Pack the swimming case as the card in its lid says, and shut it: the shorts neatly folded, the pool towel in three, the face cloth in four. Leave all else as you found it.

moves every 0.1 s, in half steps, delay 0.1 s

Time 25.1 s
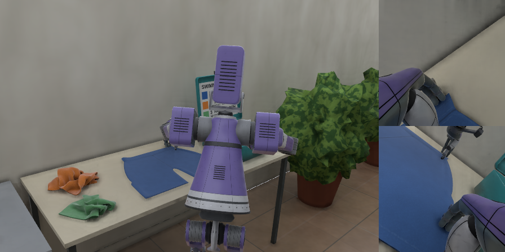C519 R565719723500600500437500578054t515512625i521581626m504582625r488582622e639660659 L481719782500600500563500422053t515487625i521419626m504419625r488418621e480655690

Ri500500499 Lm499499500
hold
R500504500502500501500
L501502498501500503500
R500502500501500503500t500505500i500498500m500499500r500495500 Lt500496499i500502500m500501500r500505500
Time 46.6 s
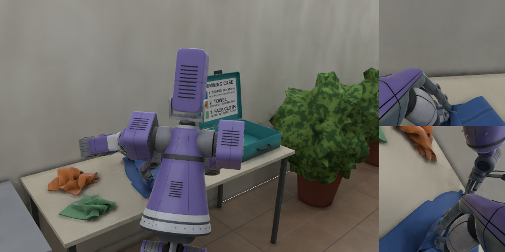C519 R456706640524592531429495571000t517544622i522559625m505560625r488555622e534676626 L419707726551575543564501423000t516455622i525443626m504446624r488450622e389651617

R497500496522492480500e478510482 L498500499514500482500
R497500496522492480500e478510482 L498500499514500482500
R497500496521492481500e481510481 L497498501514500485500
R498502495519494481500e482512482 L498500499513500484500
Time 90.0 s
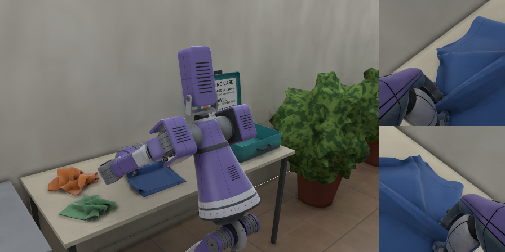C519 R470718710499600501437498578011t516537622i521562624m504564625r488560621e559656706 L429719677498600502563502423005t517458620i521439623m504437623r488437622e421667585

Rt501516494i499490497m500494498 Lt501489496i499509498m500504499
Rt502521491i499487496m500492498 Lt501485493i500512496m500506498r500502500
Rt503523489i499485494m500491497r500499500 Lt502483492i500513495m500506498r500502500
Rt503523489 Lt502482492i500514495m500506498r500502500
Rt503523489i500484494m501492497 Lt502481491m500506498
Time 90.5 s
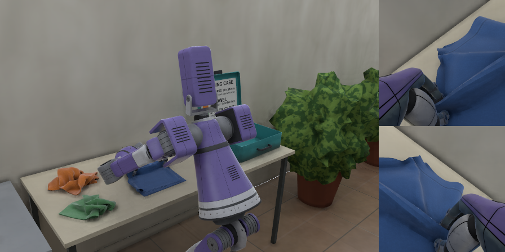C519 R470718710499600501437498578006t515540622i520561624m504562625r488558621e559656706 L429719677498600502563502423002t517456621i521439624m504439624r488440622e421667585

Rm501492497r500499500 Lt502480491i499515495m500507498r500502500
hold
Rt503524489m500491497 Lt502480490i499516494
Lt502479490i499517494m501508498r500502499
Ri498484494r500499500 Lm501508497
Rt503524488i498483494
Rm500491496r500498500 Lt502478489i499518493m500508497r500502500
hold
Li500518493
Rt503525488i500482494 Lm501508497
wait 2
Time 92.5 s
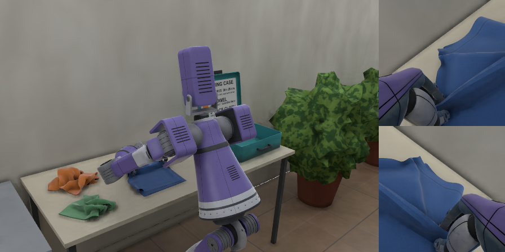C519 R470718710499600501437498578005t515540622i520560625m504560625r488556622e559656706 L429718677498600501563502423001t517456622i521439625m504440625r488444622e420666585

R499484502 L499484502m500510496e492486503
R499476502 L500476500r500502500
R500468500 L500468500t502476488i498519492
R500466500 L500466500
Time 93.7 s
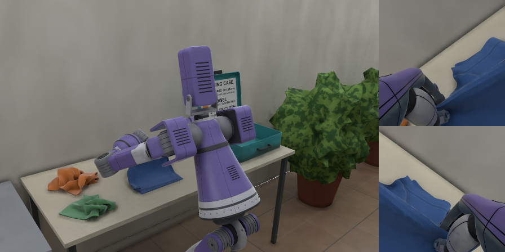C519 R470700710499600501437498578005t515540623i520560625m504560625r488556622e560648709 L429699677499600501563502423001t517456622i521439626m504441625r488446622e417659587

R500472500 L500472500
L500484500
hold
R500500500
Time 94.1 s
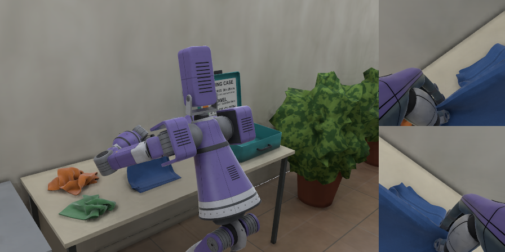C519 R470695710499600501437499578005t515540623i520560625m504560625r488556622e560646709 L429695677499600501563502423001t517456622i521439626m504441625r488446622e416657588

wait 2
R500484500 L500484500
R500468500 L500468500
R500460500502500501500 L500460500502500501500e491478504
R502460501e499476506 L500460500
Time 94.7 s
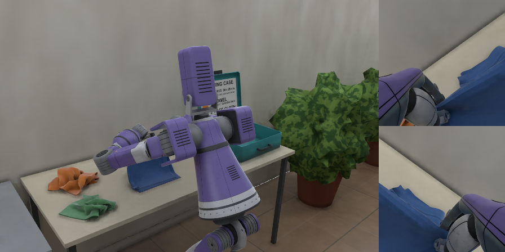C519 R470692710499600501437498578005t515540623i520560625m504560625r488556622e560644710 L429692677499600501563502423001t517456622i521440626m504441625r488446622e416656588

R502460501 L500460500
R500462500500500500500 L500460500
R500462500 L500462500
R500460500502500501500 L501462498502500501500
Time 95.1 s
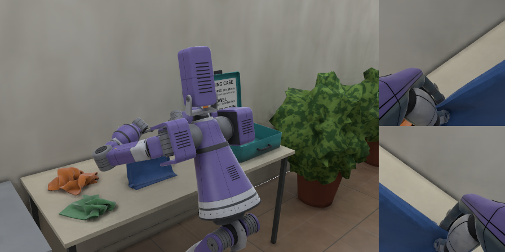C519 R470683710498600502437498578005t515540623i520560625m504560625r488556622e560640711 L429683677498600502563503423001t517456622i521440626m504441625r488446622e414652590

R500462500 L501460498
R500462500 L500462500
R500460500 L500460500
R500460500 L500460500499500502500
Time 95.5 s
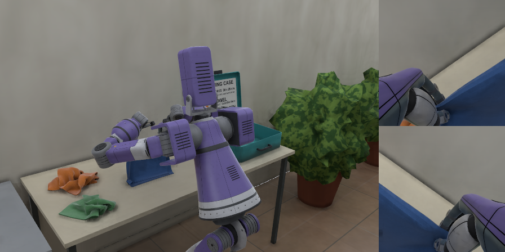C519 R470675710498600503437497578005t515540623i520560625m504560625r488556622e559637711 L429675677498600503563504423001t517456622i521440626m504441625r488446622e413649591

R500460500502500501500e501476503 L500460500
R502462501 L500460500502500501500
R500460500 L500460500
R501462498500500500500 L501462498
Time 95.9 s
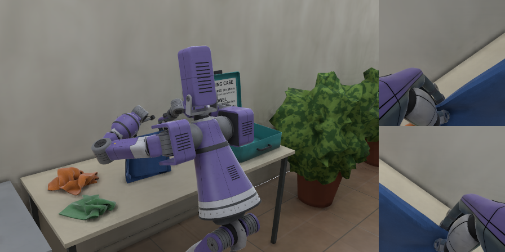C519 R470666710497600503437496578005t515540623i520560625m504560625r488556622e559632712 L429666677497600503563504423001t517456622i521440626m504441625r488446622e413645593

R500460500 L500462500
R500460500502500501500 L500460500
R500460500 L500460500501500503500e496474507
R500458500503500504500 L500458500503500504500
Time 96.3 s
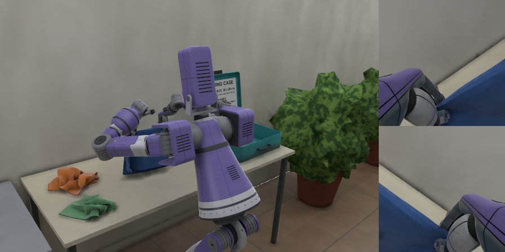C519 R470658710497600504437495578005t515540623i520560625m504560625r488556622e558628712 L429658677497600504563505423001t517456622i521440626m504441625r488446622e413641595

R501458498503500504500 L501458498504500502500
R503456499504500502500 L501456498504500502500
R500458500504500502500e500472500 L500456500503500504500
R500458500504500502500e500474500 L500458500503500504500
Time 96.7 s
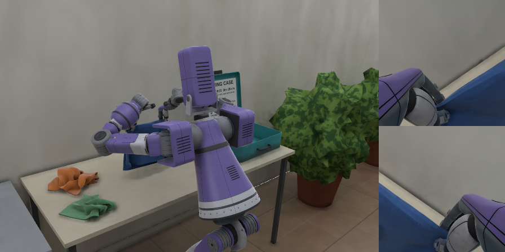C519 R470649710495600506437492577005t515540622i520560625m504560625r488556622e557625712 L429649677495600506563508423001t517456622i521439626m504441625r488446622e412636596

R502458501504500502500 L500458500504500502500
R501456498503500504500 L501456498504500502500e497464501
R501456498503500504500 L501456498503500504500e496454495
R500456500504500502500 L501458498503500504500e497462496
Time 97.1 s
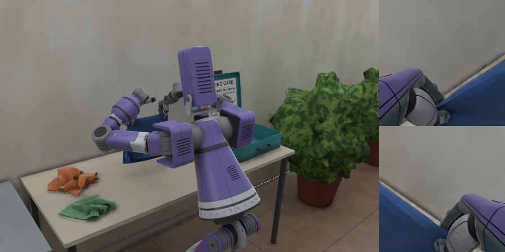C519 R470640710493599508437489577005t515540622i520560625m504560625r488556622e556620712 L429640677493599508563511423001t517456622i521439626m504441625r488446622e412630598

R500456500504500502500 L500458500504500502500e498462495
R500460500 L500460500e500460496
R501474498502500501500 L498474499502500501500e500472496
hold
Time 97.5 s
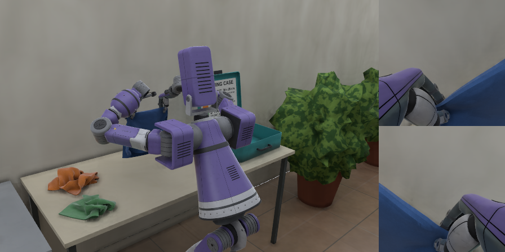C519 R470631710492599510437487577005t515540622i520560625m504560625r488556622e555615711 L429631677491599510563513423001t517456622i521439626m504441625r488446622e412622597

L500500500
hold
hold
hold
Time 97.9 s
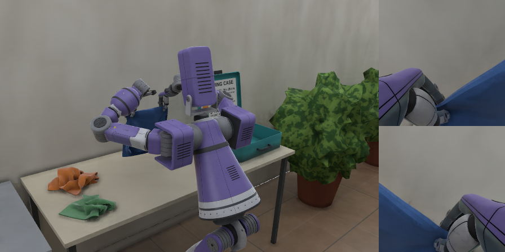C519 R470630710491599511437486577005t515540622i520560625m504560625r488556622e555615711 L429630677491599511562514423001t517456622i521439626m504441625r488446622e412620597

hold
hold
hold
hold
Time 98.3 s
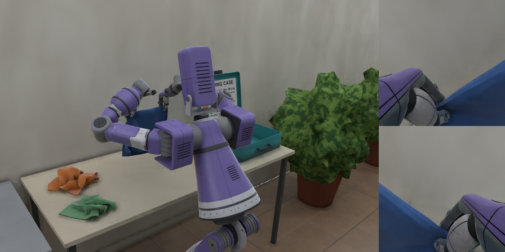C519 R470630710491599511437486577005t515540622i520560625m504560625r488556622e555615711 L429630677491599511562514423001t517456622i521439626m504441625r488446622e412620597

hold
hold
hold
hold
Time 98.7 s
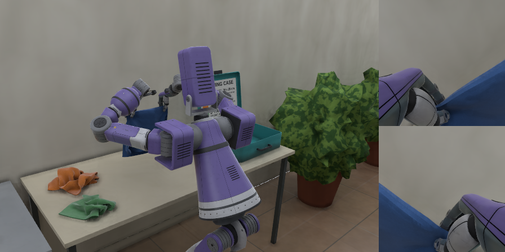C519 R470630710491599511437486577005t515540622i520560625m504560625r488556622e555615711 L429630677491599511562514423001t517456622i521439626m504441625r488446622e412620597

hold
hold
hold
hold
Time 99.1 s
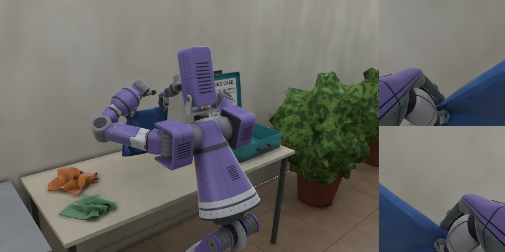C519 R470630710491599511437486577005t515540622i520560625m504560625r488556622e555615711 L429630677491599511562514423001t517456622i521439626m504441625r488446622e412620597

hold
hold
hold
hold
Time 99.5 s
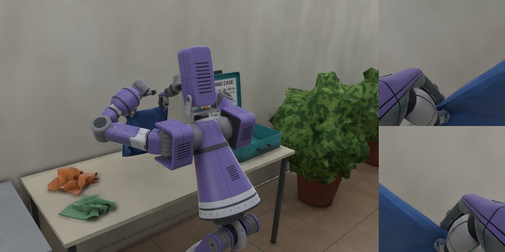C519 R470630710491599511437486577005t515540622i520560625m504560625r488556622e555615711 L429630677491599511562514423001t517456622i521439626m504441625r488446622e412620597

hold
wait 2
B500498500
B500496500
B500494500
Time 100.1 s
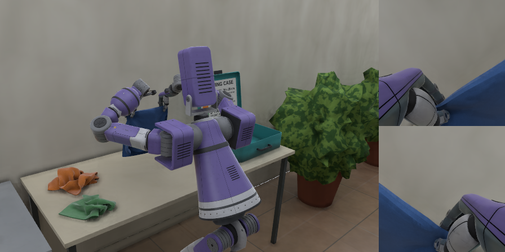C519 R470630710492599511437486577005t515540622i520560625m504560625r488556622e555615711 L429630677491599511562514423001t517456622i521439626m504441625r488446622e412620597

B500492500
B500490500
B500489500
B500487500
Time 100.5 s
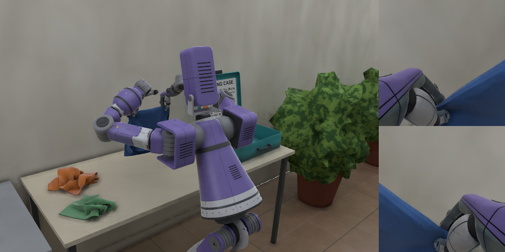C519 R473630712492599511437486577005t515540622i520560625m504560625r488556622e558615713 L432630679491599511562514423001t517456622i521439626m504441625r488446622e414620599

B500485500
B499483500
B499481500
B500479500
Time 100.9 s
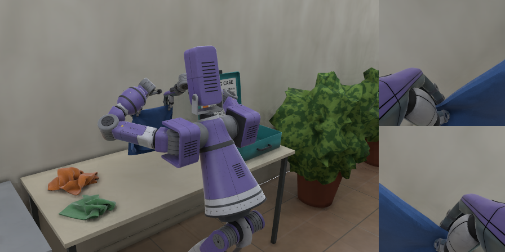C519 R478630716492599511437486577005t515540622i520560625m504560625r488556622e563615717 L437630683491599511562514423001t517456622i521439626m504441625r488446622e419620603

B500478500
B500477500
B500475500
B500473500
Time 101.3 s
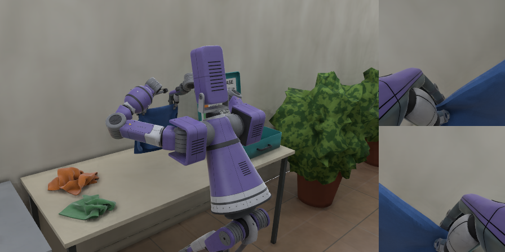C519 R485630722492599511437486577005t515540622i520560625m504560625r488556622e570615723 L444630689491599511562514423001t517456622i521439626m504441625r488446622e427620608

B499472500
B499470500
B500469500
B500468500
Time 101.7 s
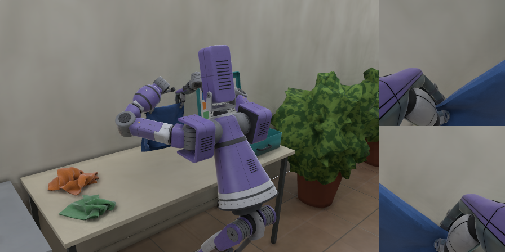C519 R495630729492599511437486577005t515540622i520560625m504560625r488556622e580615730 L454630696491599511562514423001t517456622i521439626m504441625r488446622e436620616

B500467500
B499467500
B499465500
B500464500
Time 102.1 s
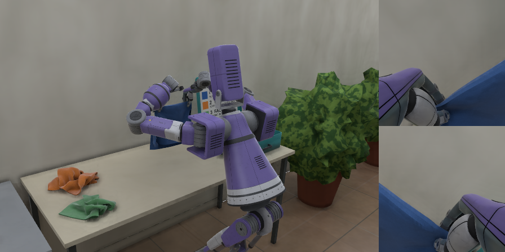C519 R506630738492599511437486577005t515540622i520560625m504560625r488556622e591615739 L465630705491599511562514423001t517456622i521439626m504441625r488446622e448620625

B500463500
B500462499
B499462499
B499461500
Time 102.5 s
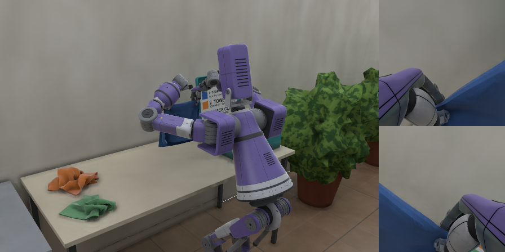C519 R519630748492599511438486577005t515540622i520560625m504560625r488556622e604615749 L478630715491599511562514423001t517456622i521439626m504441625r488446622e460620635

B499460501
B500460500
R499500502 B500460500
B500459500
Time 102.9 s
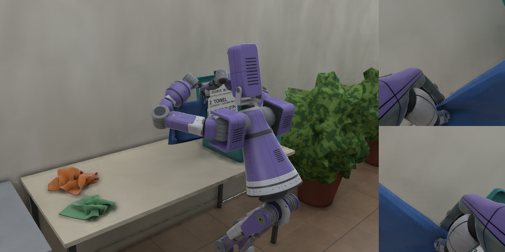C519 R532630758491599511438486577005t515540622i520560625m504560625r488556622e617615760 L492630726491599511562514423001t517456622i521439626m504441625r488446622e474620645

B499458500
B499458500
B500459500
B500459500
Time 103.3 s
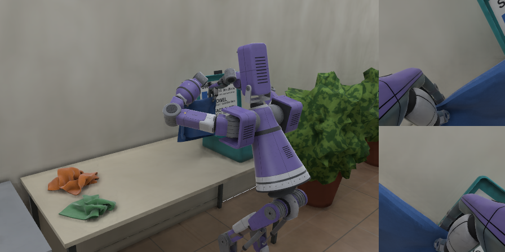C519 R546630770491599511437486577005t515540622i520560625m504560625r488556622e631615771 L506630737491599511562514423001t517456622i521439626m504441625r488446622e488620656

B499458500
B499459500
B500460500
B500459500
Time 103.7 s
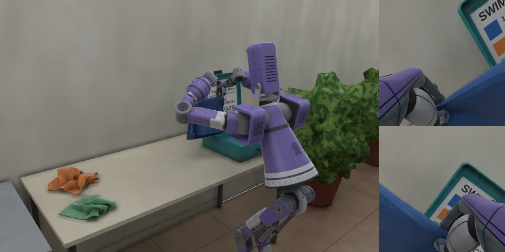C519 R560630781491599510438486577005t515540622i520560625m504560625r488556622e645615781 L520630748491599511562514423001t517456622i521439626m504441625r488446622e501620667

B500460500
B499462500
B499462500
B499463500
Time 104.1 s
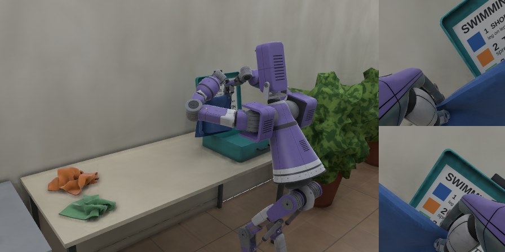C519 R574630791491599511437486577005t515540622i520560625m504560625r488556622e659615792 L533630758491599511562514423001t517456622i521439626m504441625r488446622e515620678

B500464500
B500465500
B500466499
B499466500
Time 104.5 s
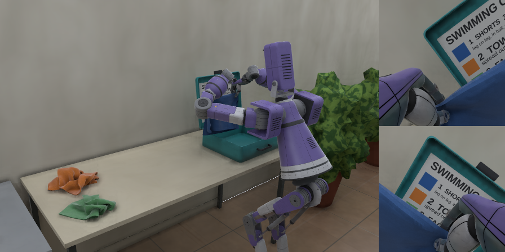C519 R586630801491599511438486577005t515540622i520560625m504560625r488556622e671615802 L545630768491599511562514423001t517456622i521439626m504441625r488446622e528620688

B499467500
B500469500
B500470500
B500472500
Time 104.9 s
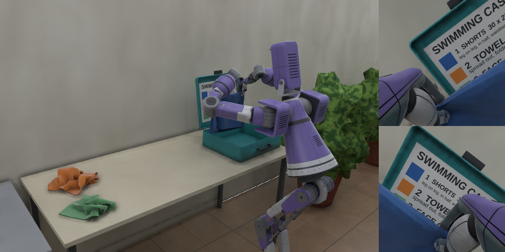C519 R598630810491599511438486577005t515540622i520560625m504560625r488556622e682615811 L557630777491599511562514423001t517456622i521439626m504441625r488446622e539620697

B500473500
B500474500
B499475500
B499477500
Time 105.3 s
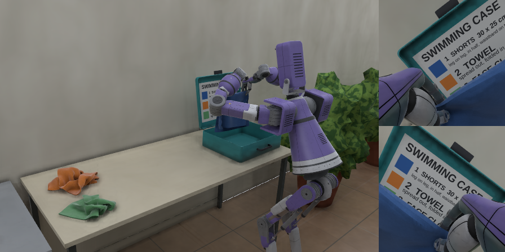C519 R607630817491599511438486577005t515540622i520560625m504560625r488556622e692615818 L566630784491599511562514423001t517456622i521439626m504441625r488446622e548620704

B500479500
B500481500
B500482500
B500484500
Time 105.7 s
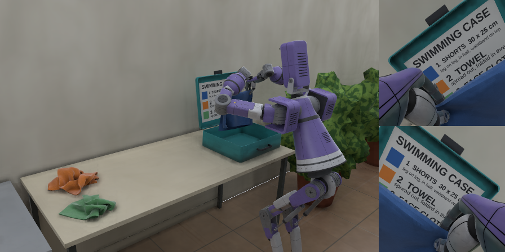C519 R614630823491599511438486577005t515540622i520560625m504560625r488556622e699615824 L573630790491599511562514423001t517456622i521439626m504441625r488446622e555620709

B500486500
B500488500
B500489500
B500491500
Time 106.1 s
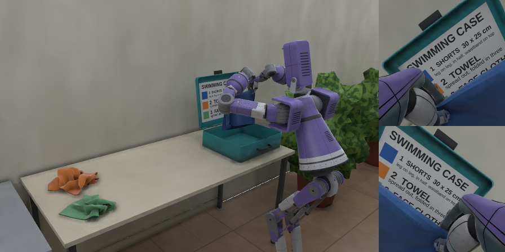C519 R619630827491599511438486577005t515540622i520560625m504560625r488556622e704615828 L578630794491599511562514423001t517456622i521439626m504441625r488446622e560620713

B500493500
B500495500
hold
hold
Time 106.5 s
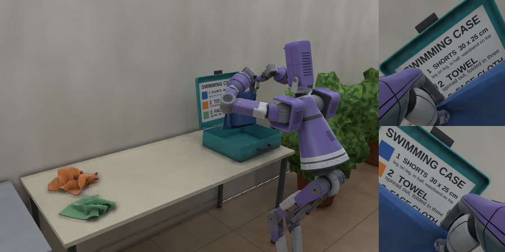C519 R621630829491599511438486577005t515540622i520560625m504560625r488556622e706615830 L581630796491599511562514423001t517456622i521439626m504441625r488446622e563620715

hold
hold
hold
hold
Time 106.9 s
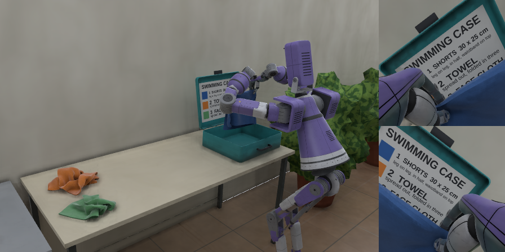C519 R621630829492599511438486577005t515540622i520560625m504560625r488556622e706615830 L581630796491599511562514423001t517456622i521439626m504441625r488446622e563620715

hold
hold
hold
hold
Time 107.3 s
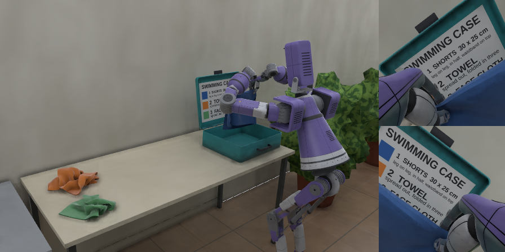C519 R621630829492599511438486577005t515540622i520560625m504560625r488556622e706615830 L581630796491599511562514423001t517456622i521439626m504441625r488446622e563620715

hold
hold
hold
hold
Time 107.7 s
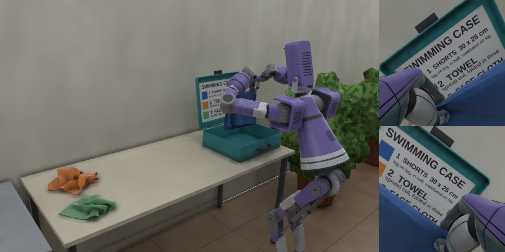C519 R621630829491599511438486577005t515540622i520560625m504560625r488556622e706615830 L581630796491599511562514423001t517456622i521439626m504441625r488446622e563620715

hold
hold
hold
hold
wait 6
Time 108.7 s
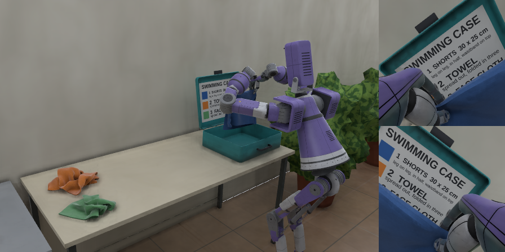C519 R621630829491599511438486577005t515540622i520560625m504560625r488556622e706615830 L581630796491599511562514423001t517456622i521439626m504441625r488446622e563620715

hold
hold
hold
hold
hold
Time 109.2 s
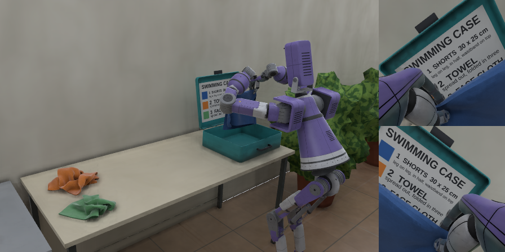C519 R621630829491599511438486577005t515540622i520560625m504560625r488556622e706615830 L581630796491599511562514423001t517456622i521439626m504441625r488446622e563620715

hold
R488510514 L489510512498500499500
R476518526498500499500 L477520524
R469524534497500496500 L470524532496500498500
R470522532 L471522530
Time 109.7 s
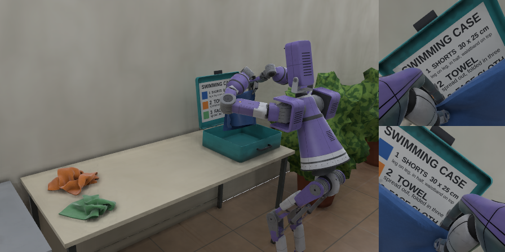C519 R619632831492599510438487577005t515540622i520560625m504560625r488556622e705616830 L578632798492599510562513423001t517456622i521439626m504441625r488446622e563622716

R472522533498500499500 L472522528498498499500
R473522531498500499500 L472522528499498497500
R474526529498500499500 L475524527497500496500
R477526527498500499500 L479526523496500498500
